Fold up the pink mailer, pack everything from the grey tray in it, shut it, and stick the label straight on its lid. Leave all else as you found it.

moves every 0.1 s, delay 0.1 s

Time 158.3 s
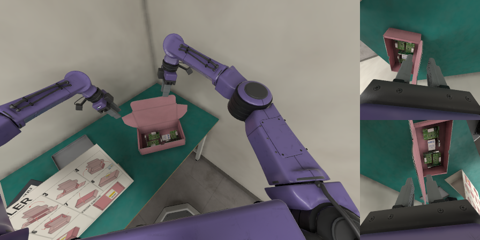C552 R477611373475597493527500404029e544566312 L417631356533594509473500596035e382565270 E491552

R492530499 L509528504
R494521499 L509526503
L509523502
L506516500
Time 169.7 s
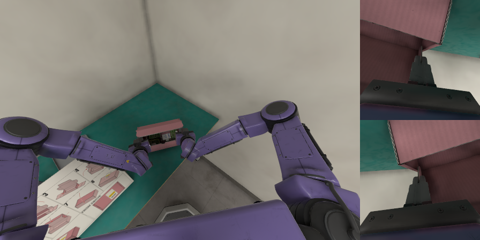C552 R497658353480548586402491482002e576583311 L441659337473548583407508465002e399571284 E491552

hold
R501502499499500500518
hold
hold
hold
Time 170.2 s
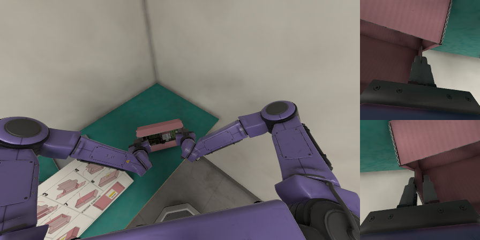C552 R498659353480548585402491482020e576583311 L441659337473548584407508465002e399572284 E491552

R499498500
R501494492
R504489482
R506485474
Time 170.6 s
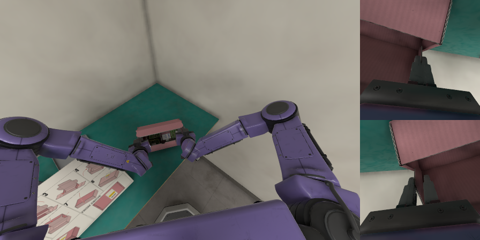C552 R498658352480548585402491482020e576583311 L441659337473548584407508465002e399571284 E491552

R510485474
R525490487
R543495503499500499500
R553497517496499498500
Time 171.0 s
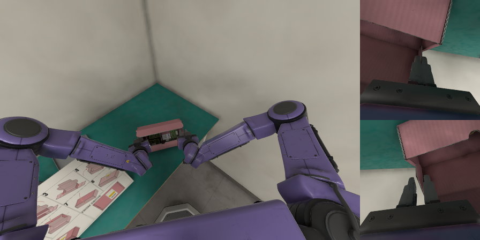C552 R501654344480549585402491482020e582581309 L441659337473548583407508465002e399571284 E491552

R549496524491498497500
R528490531481497493500
R506483535472497490500
R489478535468496489500
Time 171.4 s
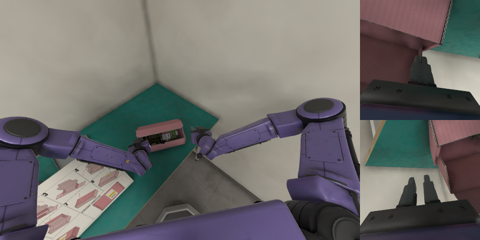C552 R517653351480557580402493481020e595571303 L441659337473548583407508465002e398571284 E491552

R483476532467495489500
R480479529470492489500e455459508
R474483529472485487500e455482512
R467492526476477487500e457509518
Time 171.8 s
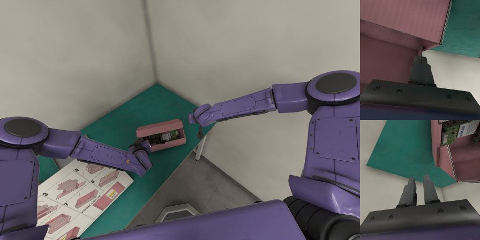C552 R514645363486584553403499477020e584552304 L441659337473548583407508465002e399571284 E491552

R462501522480470486500e457525520
R460507517484466487500
R460510515487464488500
R462511513489463489500
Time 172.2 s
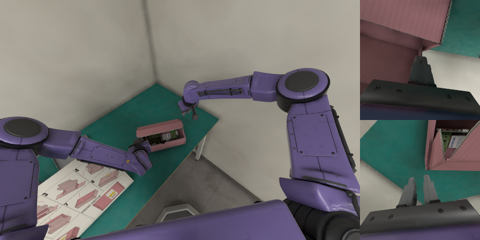C552 R502644371490596527414505449020e569557310 L441659337473548583407508465002e399571284 E491552

R465511510490462490500
R469510504493462491500
R473508498496461492500
R476508493499461494500e474520499
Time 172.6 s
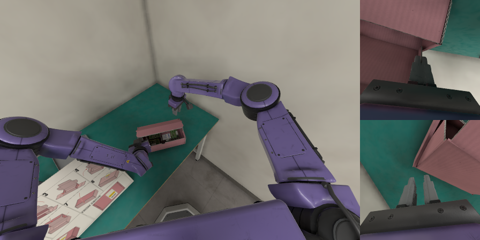C552 R490648374494599510445505416020e551569313 L441659337473548583407508465002e399571284 E491552

R478507489500460495500
R479507488500461496500
R479507488500460496500
R482510486500465497500
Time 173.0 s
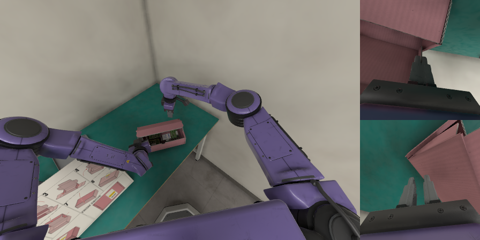C552 R482650371497600506489506401020e543574313 L441659337473548583407508465002e399572284 E491552

R488513483500472497500
R494514484500483498500
hold
hold
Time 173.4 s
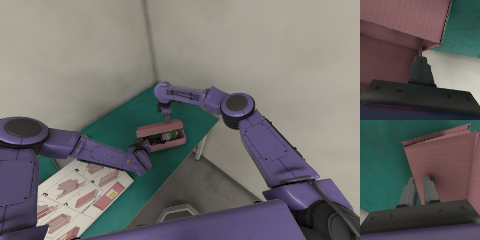C552 R477654366499600505525505403020e540576312 L441659337473548583407508465002e399572284 E491552

hold
L500501500499500499518
hold
L500500501
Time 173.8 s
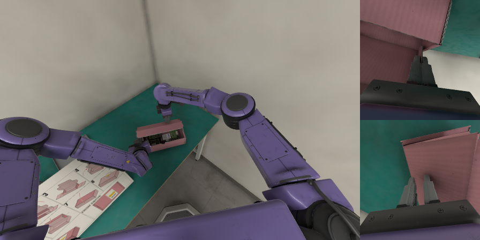C552 R477654366499600506527506404020e540576312 L441659337473548583407508465019e399572284 E491552

L500499501499500500500
L501498498
L505490485e492503495
L511482468499500500500e481510489
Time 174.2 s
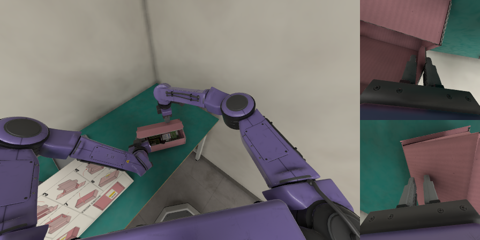C552 R477654365499600505527505404020e540576312 L441659337473548583407508465020e399571284 E491552

L518478452495501500500e471521482
L524476448491503499500e472525480
R500502499500500500500e503505500 L532472463488504500500e487513491
Re503504500 L540464484487504500500e504496504
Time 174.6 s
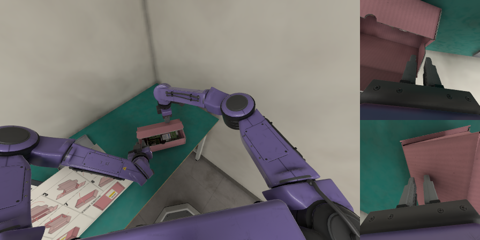C552 R477655365499600505527505404019e540577312 L446653324474553581406507465020e391577279 E491552

L546459503487504500500
R500502500 L550456513487504500500
L549457517488504499500
L548462518489504499500
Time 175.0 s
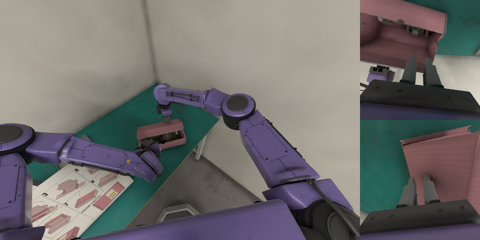C552 R477654365499600505528505404020e541577312 L460640321478564573405502469020e395573282 E491552

L544478520492503499500
L538495521
L525504516
hold
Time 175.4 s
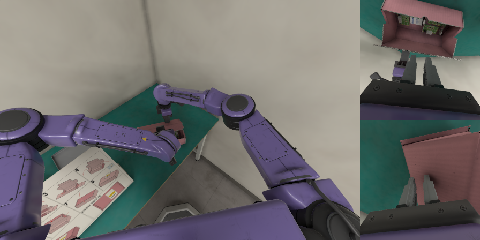C552 R477654365499600505528505404020e540577312 L476630328481572567404500472020e406566288 E491552

hold
hold
hold
hold
